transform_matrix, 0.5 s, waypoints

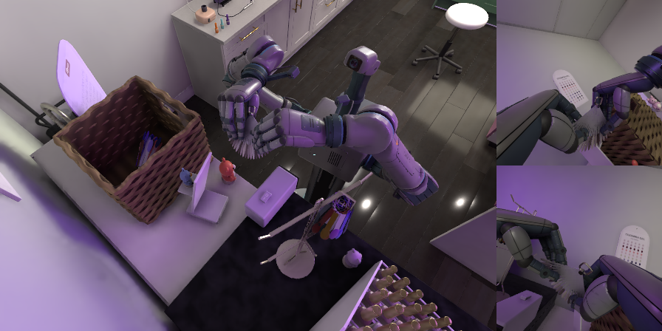R 490 -121 1603, 68 38 -63, 71 -13 70, 1, tips 15 37 121, 21 55 121, 4 52 122, -13 49 120, -28 51 106. L 486 -72 1629, 38 -66 -65, -42 51 -75, 1, tips 16 -40 122, 21 -59 122, 5 -52 124, -12 -51 119, -27 -54 107. Camera 769 135 2111, -38 -33 -86, -59 81 -5
right matrix: -0.183 0.707 0.683 0.490 0.919 -0.125 0.375 -0.121 0.351 0.696 -0.626 1.603; gripper: 0.001; thumb: 0.015 0.037 0.121; index: 0.021 0.055 0.121; middle: 0.004 0.052 0.122; ring: -0.013 0.049 0.120; little: -0.028 0.051 0.106
left matrix: -0.823 -0.422 0.379 0.486 -0.561 0.506 -0.655 -0.072 0.085 -0.753 -0.653 1.629; gripper: 0.001; thumb: 0.016 -0.040 0.122; index: 0.021 -0.059 0.122; middle: 0.005 -0.052 0.124; ring: -0.012 -0.051 0.119; little: -0.027 -0.054 0.107

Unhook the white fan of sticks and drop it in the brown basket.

right matrix: -0.183 0.707 0.683 0.489 0.919 -0.125 0.375 -0.121 0.350 0.696 -0.627 1.603; gripper: 0.000; thumb: 0.016 0.050 0.116; index: 0.020 0.046 0.118; middle: 0.004 0.049 0.121; ring: -0.013 0.048 0.119; little: -0.028 0.051 0.107
left matrix: -0.823 -0.422 0.380 0.486 -0.561 0.505 -0.656 -0.072 0.085 -0.753 -0.653 1.629; gripper: 0.020; thumb: 0.015 -0.027 0.121; index: 0.021 -0.072 0.122; middle: 0.006 -0.065 0.124; ring: -0.012 -0.064 0.120; little: -0.028 -0.064 0.107
